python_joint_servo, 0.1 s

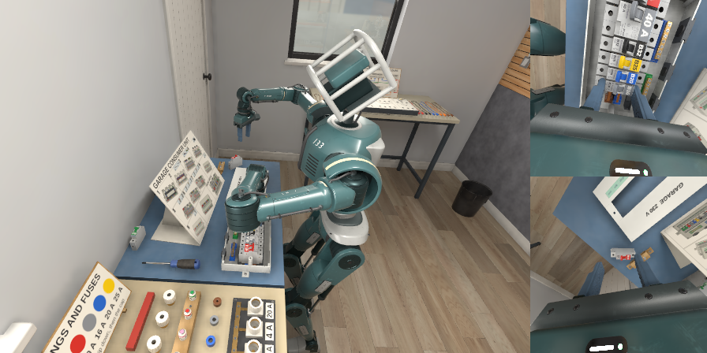R joints 89 79 -83 112 -88 96 -116, 390 -385 197, 0 0 -100, 52 85 0, 54. L joints 88 23 -107 121 -100 86 8, 317 82 75, 1 17 -98, 100 -1 0, 44. Torso joints 448. Base. Camera 310 861 847, -3 -81 -58, -100 -1 6
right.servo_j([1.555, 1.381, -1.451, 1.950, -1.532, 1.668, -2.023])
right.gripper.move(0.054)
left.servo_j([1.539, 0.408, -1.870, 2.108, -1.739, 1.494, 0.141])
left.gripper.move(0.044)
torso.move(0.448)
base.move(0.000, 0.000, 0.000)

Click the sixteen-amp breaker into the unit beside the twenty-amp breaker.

right.servo_j([1.567, 1.368, -1.439, 1.925, -1.524, 1.691, -2.008])
right.gripper.move(0.063)
left.gripper.move(0.054)
